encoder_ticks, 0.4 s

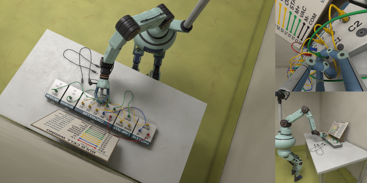R joints 44 47 113 132 58 15, 513 -325 77, 90 -4 -43, -43 1 -90, 17, tips 0 27 99, 11 1 141, -11 0 141. Torso joints 269. Base. Camera 889 -211 1531, -31 8 -95, -9 99 11
2546,2584,3329,3550,2712,2224,17,0,27,99,11,1,141,-11,0,141,269,0,0,2048

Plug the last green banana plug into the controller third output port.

2545,2586,3328,3551,2711,2224,17,0,27,100,17,4,140,-17,4,140,269,0,0,2048
